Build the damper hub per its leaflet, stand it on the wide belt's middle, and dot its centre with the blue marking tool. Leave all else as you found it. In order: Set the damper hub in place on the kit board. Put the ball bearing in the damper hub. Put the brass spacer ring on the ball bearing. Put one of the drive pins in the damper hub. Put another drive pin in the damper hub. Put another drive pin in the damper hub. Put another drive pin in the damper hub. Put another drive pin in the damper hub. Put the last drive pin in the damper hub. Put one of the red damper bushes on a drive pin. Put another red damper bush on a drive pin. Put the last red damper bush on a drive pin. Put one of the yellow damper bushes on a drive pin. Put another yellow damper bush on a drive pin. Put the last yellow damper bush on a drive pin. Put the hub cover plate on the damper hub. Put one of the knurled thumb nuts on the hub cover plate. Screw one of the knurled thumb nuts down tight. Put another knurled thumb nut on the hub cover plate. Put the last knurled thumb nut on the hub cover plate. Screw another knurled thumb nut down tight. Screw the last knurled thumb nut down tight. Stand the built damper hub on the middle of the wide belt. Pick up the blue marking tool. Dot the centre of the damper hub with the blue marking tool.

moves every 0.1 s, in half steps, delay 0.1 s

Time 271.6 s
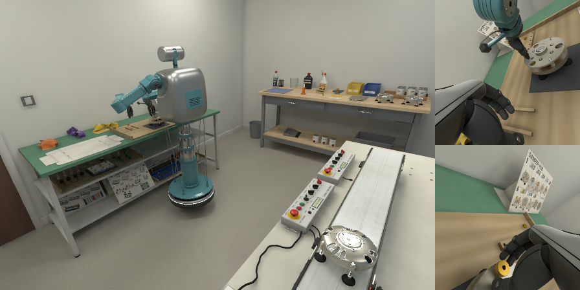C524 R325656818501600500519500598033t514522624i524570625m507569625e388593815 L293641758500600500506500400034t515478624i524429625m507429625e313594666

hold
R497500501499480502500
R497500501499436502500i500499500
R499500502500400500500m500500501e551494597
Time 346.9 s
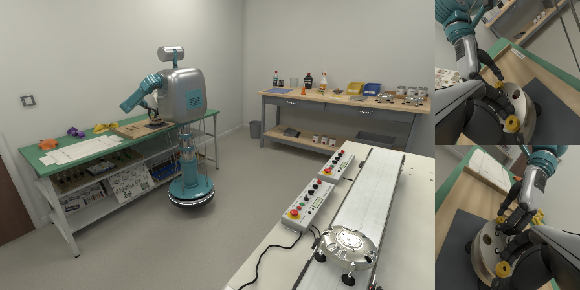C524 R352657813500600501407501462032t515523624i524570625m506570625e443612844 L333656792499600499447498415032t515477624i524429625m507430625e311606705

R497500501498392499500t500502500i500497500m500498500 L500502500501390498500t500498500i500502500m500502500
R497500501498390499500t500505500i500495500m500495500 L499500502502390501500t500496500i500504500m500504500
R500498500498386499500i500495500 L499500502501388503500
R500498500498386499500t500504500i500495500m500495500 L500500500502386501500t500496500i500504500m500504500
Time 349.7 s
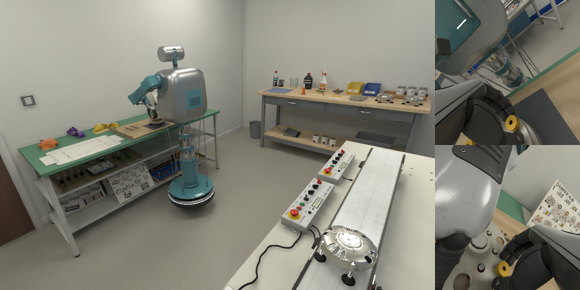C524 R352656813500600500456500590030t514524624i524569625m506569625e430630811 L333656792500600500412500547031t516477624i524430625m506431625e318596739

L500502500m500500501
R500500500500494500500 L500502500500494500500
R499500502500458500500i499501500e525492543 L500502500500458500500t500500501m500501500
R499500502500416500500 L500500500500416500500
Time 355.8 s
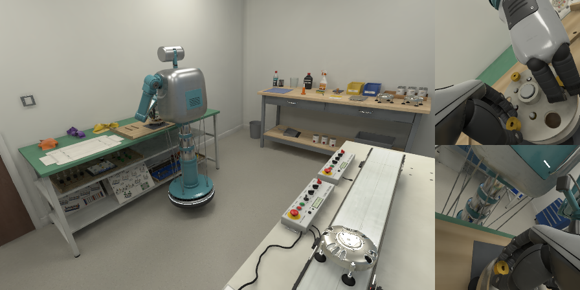C524 R352656813500600499523499403021t516527625i524564626m506561626e412599841 L333656792501600501576500435020t514474625i524439626m507439626e337627706

R501502503501604498500 L502502501497604501500t501490498m499501499
R502502501500614500500t502508498i500496499m500497498 L502500501498612499500m500502499
R502502501500614500500i500496499 L500500500501612498500t500491498m500503499
R500502500499612502500t504508499m500496499 L501500498501612498500
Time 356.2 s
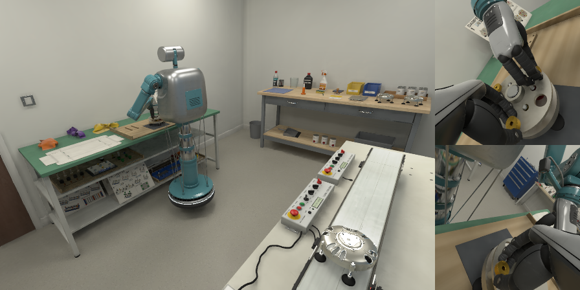C524 R352657813501600501460501408019t513529624i524562626m506562625e428604847 L333657792500600499521499402018t515472625i524439626m506438625e323618698

R500502500499610502500e569544480 L498500499499610497500
R500502500499610502500 L498500499499608497500
R500502500499612502500 L498500499500608500500
R500502500501612503500t505508498 L500500500500612500500
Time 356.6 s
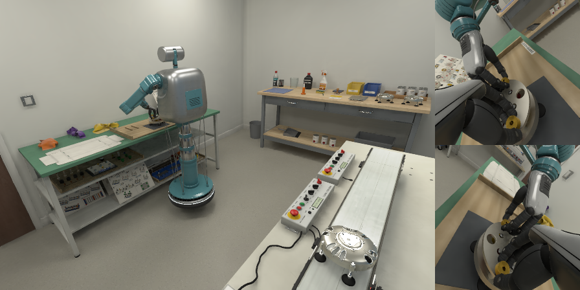C524 R352657813501600500406501465018t513529625i525561625m507563626e442612844 L333657792500600499444499417018t516471625i524438626m506438625e311606703

R499502502502614501500 L500500500498614499500
R499502502500616500500 L498500499498614499500t498493498
R501500503500618500500t502504499i499499500m500497499 L498500499500614500500t498496499i499504499m500502499
R502500501502618501500t499501500i500499500m500499500 L498500499500614500500t499500500i500501500m500501500
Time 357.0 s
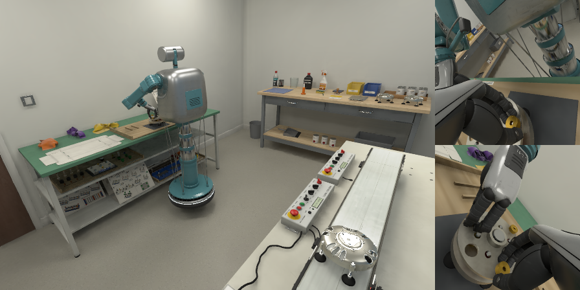C524 R352657813500600500411501545018t516529625i524561625m507563626e440625827 L333656792500600500401500485018t517470625i525437626m506438625e312601723

R501500498502596501500t499499500i500501500m500501500 L499500497497594501500t500501500i500499500m500499500
R501500498503552499500t500499500i500501500m500502500 L498500499499550502500t500502500m500498500
Rt500498500i500502500m500502500 Lt500502500i500498500m500498500
Rt500497500i500503500m500502500 Lt500503500i500497500m500498500
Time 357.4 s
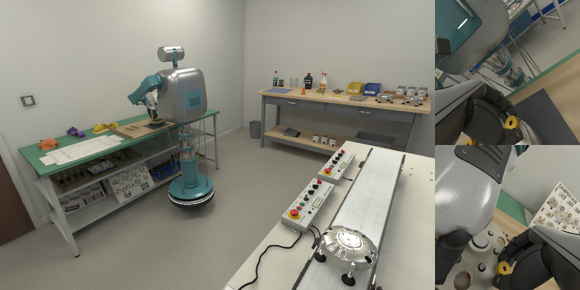C524 R352656813500600500455500589021t515528625i525563626m507565626e430630810 L333656792500600500412500547021t516472625i525436626m506436626e318596739

Rt500494500i500508500m500506500 Lt500505500i500493499m500493499
Rt500494499i499508499 Lt499504500i499495499m501493499
Ri499505499 Lt499502500m501496500
R500500500499494502500t501499500i499501500m500501500 L502500501500494500500
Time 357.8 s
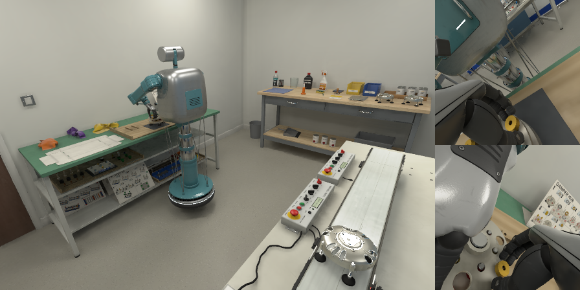C524 R352657813501600500456500590032t515523625i524570626m507570626e430630810 L333656792500600500412500547032t516476625i524430625m506430625e318596739

R500502500499458502500t501502500 L502500501500458500500m500501500
R499502502500416500500e553484575 L500500500500416500500e470520428
R500500500500392500500i500499500m499500500 L498500499500392500500
R500500500500386500500 L500500500501386498500
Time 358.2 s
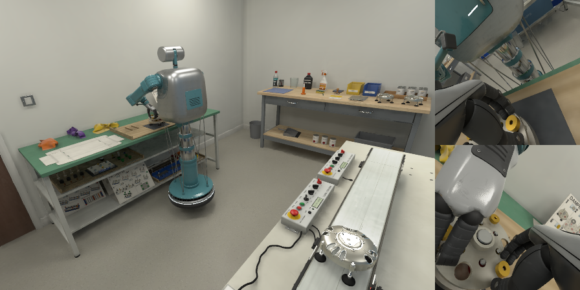C524 R352657813500600500431500573033t515522624i523571625m507570625e436629817 L333656792499600500402499518033t515477625i524429625m507429625e314598732

R501502498498386499500 L500500500501386498500
R501500498498386499500 L500500500501386498500
R502500501497388501500 L500500500501388498500
R501502503497392501500i501500500 L503500499503392499500e517532425
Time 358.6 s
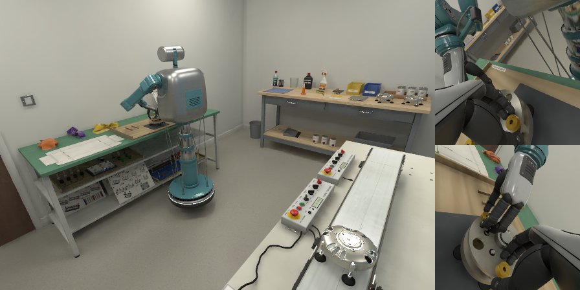C524 R352657812501600501400501497032t515523624i523570625m506570625e443618837 L333657792499600499421499439033t515477625i524429625m507430625e311604710

R500502504498392499500 L503500499503394499500e535548442
R499500502498392499500m501502500 L499500502502392501500
R498500499498390499500m501503500 L499500502500390500500
R500500500498388499500i500499500m501500500 L499500502502388501500t500498499m500501500
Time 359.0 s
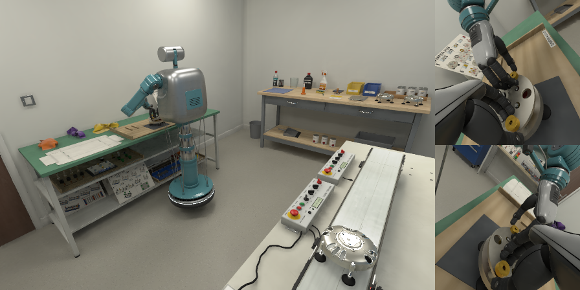C524 R352657813500600501432501426032t515523624i524570625m506569625e436607847 L333657792500600499488499401032t515477625i524429625m507430625e317613698

R500500500498388499500t500504500i500495500m500496500 L500500500502386501500t500494500i500504500m500505500
R498500499500386500500 L500500500501386503500
R498500499500386500500t500504500i500495500m500495500 L500500500499386502500i500504500m500505500
R499500502503388499500t500503500i499495500m500495500 L502500501499388502500t500501500i500504500m500505500
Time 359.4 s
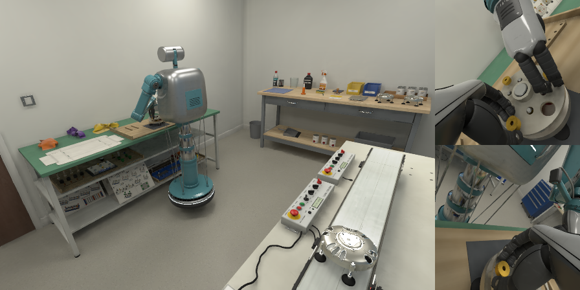C524 R352657813499600499509499400026t516526624i524566625m507567625e416601843 L333657792501600500565500424025t515473625i524432625m507434625e334626703

R499500502503420499500t499498500i499495500m500495500 L504500502499420502500t501500499i500504500m500505500
Ri500495500m500495500 L504500502499466502500i500504500m500505500
R500500500503524499500t499500500i500499500m499500500 L502500501497524501500i500505500m500499500e478494486
R499502502503576499500t500505499i500497499m500499499 L502500501497576501500i500505500
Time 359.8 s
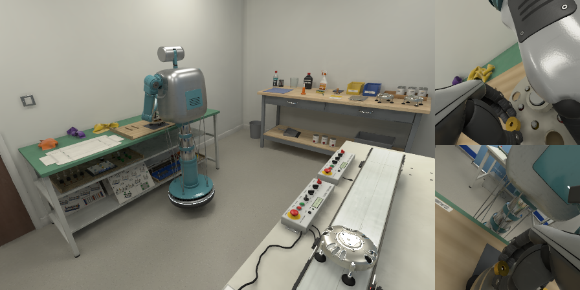C524 R352657813500600499561499420022t515526624i524563626m507562625e402596835 L333656792501600501596500471022t515474624i524437625m507438626e347630715

R499502502500604500500t501508499i499496499m500498499 L500502500499602502500i500501500m500501499
R501502503500610500500e599530548 L501500498500610500500t500496499i500501499m500504499
R499502502500612500500i499496499m500497499 L501500498499612497500t500493499i499502499m500505499
R499502502500614500500 L500500500499612497500
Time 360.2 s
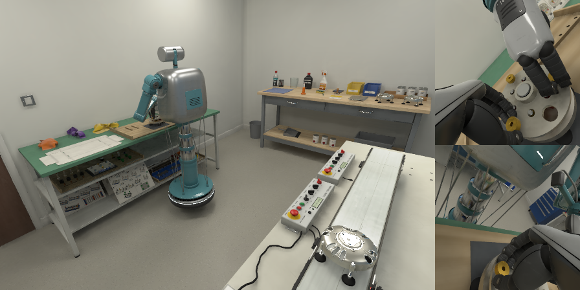C524 R352657813500600500500500400019t514528624i524561626m507562625e418601844 L333657792499600500558500419021t515474624i524438626m507438625e333625702

R499502502499612502500m500496498 L503500499501610498500i499505498
R501502503499608502500 L503500499501608498500
R499500502501608503500 L503500499499606497500t499496499
R499500502501608503500 L503500499499606497500i499505499
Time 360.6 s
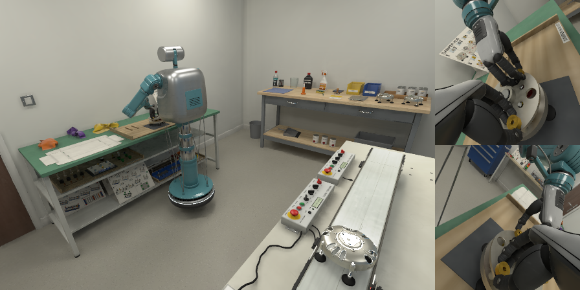C524 R352657813501600500428501431019t514528624i524561625m507563625e436606848 L333657792499600500481499402018t516471624i524436625m506440625e316612698

R501502503501608503500 L501500498499606497500
R501502503499610502500 L504500497499610497500
R501500503502612501500t501503500i500499500m500498500 L505500496498612499500t500499500i500503499m500501500
R501500503502614501500t499500500i500501500m500499500 L503502495498614499500t500501500i500501500m501500500
